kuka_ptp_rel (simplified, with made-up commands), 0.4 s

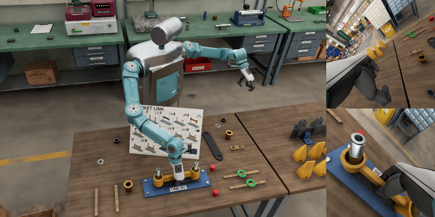R joints 76 37 -76 51 66 -70 45, 610 -361 49, -33 18 -93, 81 -44 -38, 3, tips 15 40 123, 21 59 124, 4 57 125. L joints 68 62 -41 112 63 -86 35, 521 321 272, 0 0 -100, -100 7 0, 33, tips 15 -14 109, 15 -80 110, 7 -44 74. Torso joints 308. Base. Camera 1122 -939 1118, -58 53 -62, 67 75 2

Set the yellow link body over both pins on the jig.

R: PTP_REL {A1 0.29, A2 0.30, A3 0.16, A4 0.70, A5 -0.08, A6 -0.61, A7 0.26}
R: GRIP(0.6)
R: SET_thumb({thumb_x -0.1, thumb_y -1.0, thumb_z 0.1})
R: SET_index({index_x 0.0, index_y -2.0, index_z -1.2})
L: PTP_REL {A1 -0.11, A2 0.10, A3 0.02, A4 0.03, A5 0.03, A6 0.11, A7 -0.02}
